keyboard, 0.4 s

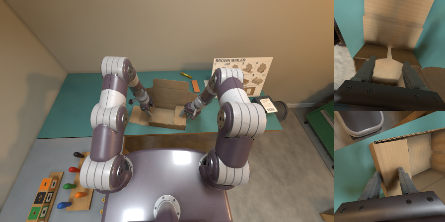R 120 790 423, -42 91 0, -90 -41 15, 44. L -112 780 461, 21 98 0, 14 -3 99, 65. Base. Head -2 60. Camera 1626, 0 86 50, 100 0 0

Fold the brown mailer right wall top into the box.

R> f38 s1 k1 q1 l9 x9
